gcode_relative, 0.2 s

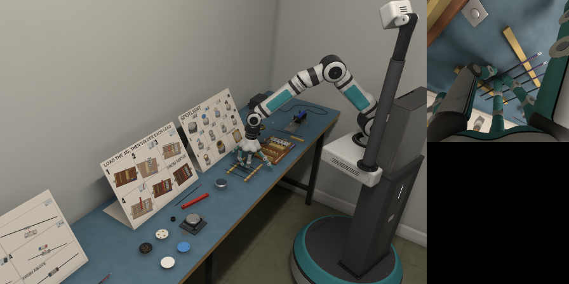R 395 480 19, -4 14 -99, -27 95 15, 14, tips 0 -16 146, 116 -38 125, 9 13 146, -7 10 147, -109 -35 131. Base. Camera -687 1547 1105, 66 -52 -53, -61 -79 1

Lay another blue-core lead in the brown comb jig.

G91 G1 X0.0 Y0.0 Z0.0 A0.0 B0.0 C0.0 S11.1
M100 (thumb) 0.0 2.4 0.0
M100 (ring) 0.8 -0.9 0.0
